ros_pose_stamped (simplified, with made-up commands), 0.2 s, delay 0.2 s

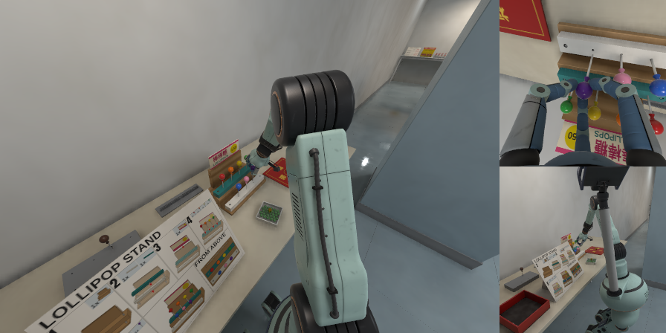R 444 -342 141, 46 -14 -88, 35 94 3, 21, tips 0 -17 146, 17 10 146, -16 9 147. Base. Camera 32 146 670, 52 -58 -63, -75 -67 0
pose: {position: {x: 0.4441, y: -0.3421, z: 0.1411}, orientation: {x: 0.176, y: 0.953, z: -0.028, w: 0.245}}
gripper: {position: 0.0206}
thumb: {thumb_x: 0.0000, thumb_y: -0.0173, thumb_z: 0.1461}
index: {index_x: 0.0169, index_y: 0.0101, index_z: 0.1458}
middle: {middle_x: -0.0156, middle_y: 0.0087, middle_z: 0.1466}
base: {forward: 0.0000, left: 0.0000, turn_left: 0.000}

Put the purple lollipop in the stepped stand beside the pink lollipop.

pose: {position: {x: 0.4411, y: -0.3433, z: 0.1320}, orientation: {x: 0.177, y: 0.953, z: -0.022, w: 0.244}}
gripper: {position: 0.0053}
thumb: {thumb_x: 0.0000, thumb_y: -0.0116, thumb_z: 0.1431}
index: {index_x: 0.0068, index_y: 0.0053, index_z: 0.1409}
middle: {middle_x: -0.0053, middle_y: 0.0040, middle_z: 0.1415}
